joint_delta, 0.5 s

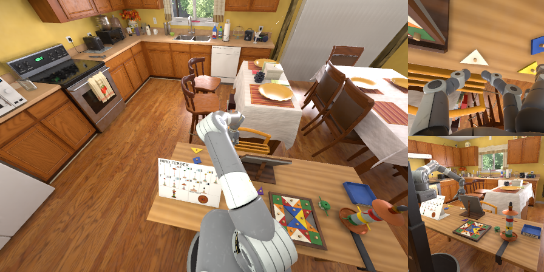R joints -32 71 -49 80 -100 -69 72, 696 43 142, -2 5 -100, -8 99 6, 23, tips 0 -24 176, 30 124 157, 0 22 178, -30 124 157. Torso joints 875. Base. Camera 18 166 1002, 66 7 -75, 11 -99 0

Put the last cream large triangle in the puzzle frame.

R521578534455528558470500t500500500i500500500m500500500r500500500 B500500500
